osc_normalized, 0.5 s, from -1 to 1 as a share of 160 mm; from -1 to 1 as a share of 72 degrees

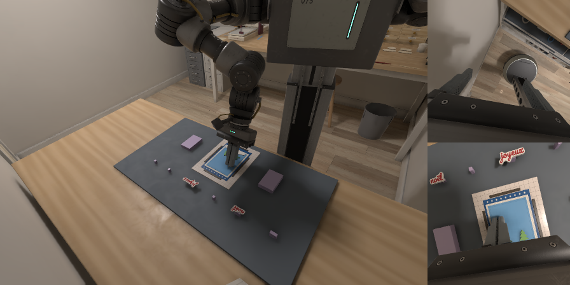R 526 -185 33, 37 -10 -93, -27 -96 0, 2. L 305 429 276, 0 0 -100, 0 -100 0, 110. Camera 976 -5 516, -69 -35 -64, -40 91 -8

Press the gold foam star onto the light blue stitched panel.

[0.030, -0.021, 0.116, -0.008, 0.014, 0.063, 0.40, 0.000, 0.000, 0.000, 0.000, 0.000, 0.000, -1.00]
